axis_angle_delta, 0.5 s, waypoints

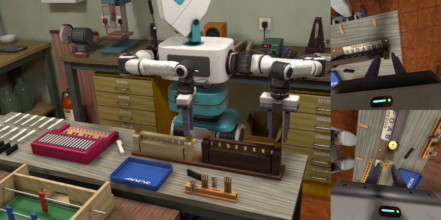R 422 103 144, 0 0 -100, 99 13 0, 41. L 420 457 163, 0 0 -100, 3 100 0, 40. Base. Camera 1779 690 906, -81 -41 -41, -42 91 -8

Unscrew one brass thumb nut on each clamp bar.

right position: 0.1 -0.1 -2.7; rotation: 0.01 0.02 -1.00 4.4
left position: 0.2 0.0 -2.7; rotation: 0.02 -0.01 -1.00 5.7
base: 0.0 0.0 0.0
